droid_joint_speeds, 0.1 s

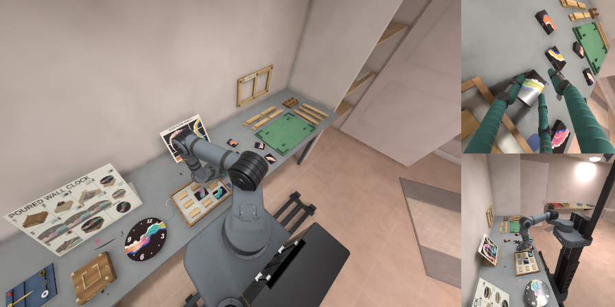R joints 44 -58 90 105 93 -59 125, 481 -257 36, 19 -73 -66, 18 -63 75, 61. Torso joints 974. Base. Head -41 52. Camera -3 119 952, 47 -41 -78, -65 -76 0

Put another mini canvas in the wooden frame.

[0.01, -0.01, -0.03, 0.03, -0.01, 0.00, 0.00, 0.55, 0.000, 0.000, 0.000, 0.00, 0.00, 0.00]
